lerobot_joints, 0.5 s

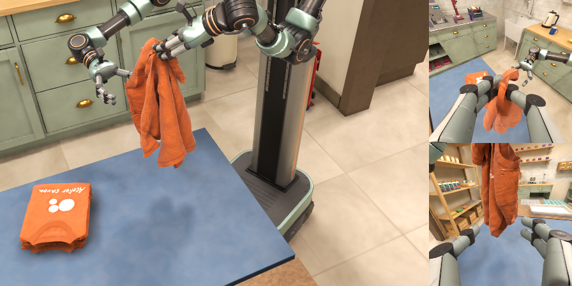R joints 30 14 43 92 -88 -15, 586 -146 284, 17 97 -17, 99 -17 0, 70, tips 0 -44 146, 12 43 147, -12 43 146. L joints 35 -4 101 46 -99 49, 606 43 517, 35 -75 -56, -91 -42 0, 0, tips 0 6 146, 12 -3 147, -12 -6 147. Torso joints 943. Base. Camera 1324 780 1162, -57 -45 -68, -63 78 1
{"right_j1.pos": 30.4, "right_j2.pos": 13.6, "right_j3.pos": 43.0, "right_j4.pos": 92.4, "right_j5.pos": -87.9, "right_j6.pos": -15.3, "right_grip.pos": 56, "right_thumb_x.pos": 0.0, "right_thumb_y.pos": -44.3, "right_thumb_z.pos": 145.9, "right_index_x.pos": 11.5, "right_index_y.pos": 43.0, "right_index_z.pos": 146.7, "right_middle_x.pos": -11.5, "right_middle_y.pos": 42.6, "right_middle_z.pos": 146.1, "left_j1.pos": 34.7, "left_j2.pos": -3.6, "left_j3.pos": 100.7, "left_j4.pos": 45.9, "left_j5.pos": -99.1, "left_j6.pos": 49.1, "left_grip.pos": 0, "left_thumb_x.pos": 0.0, "left_thumb_y.pos": 6.3, "left_thumb_z.pos": 146.0, "left_index_x.pos": 11.5, "left_index_y.pos": -2.7, "left_index_z.pos": 147.0, "left_middle_x.pos": -11.5, "left_middle_y.pos": -6.0, "left_middle_z.pos": 146.9, "t1.pos": 942.9, "forward.pos": 0.0, "left.pos": 0.0, "turn_left.pos": 0.0}

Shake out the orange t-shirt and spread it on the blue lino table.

{"right_j1.pos": 30.4, "right_j2.pos": 13.6, "right_j3.pos": 43.0, "right_j4.pos": 92.4, "right_j5.pos": -87.9, "right_j6.pos": -15.3, "right_grip.pos": 55, "right_thumb_x.pos": 0.0, "right_thumb_y.pos": -44.1, "right_thumb_z.pos": 145.9, "right_index_x.pos": 11.5, "right_index_y.pos": 43.2, "right_index_z.pos": 146.7, "right_middle_x.pos": -11.5, "right_middle_y.pos": 42.4, "right_middle_z.pos": 145.8, "left_j1.pos": 34.7, "left_j2.pos": -3.6, "left_j3.pos": 100.7, "left_j4.pos": 45.9, "left_j5.pos": -99.2, "left_j6.pos": 49.1, "left_grip.pos": 0, "left_thumb_x.pos": 0.0, "left_thumb_y.pos": -24.0, "left_thumb_z.pos": 126.3, "left_index_x.pos": 11.5, "left_index_y.pos": 20.5, "left_index_z.pos": 133.0, "left_middle_x.pos": -11.5, "left_middle_y.pos": 18.1, "left_middle_z.pos": 133.2, "t1.pos": 942.9, "forward.pos": 0.0, "left.pos": -0.1, "turn_left.pos": 0.0}
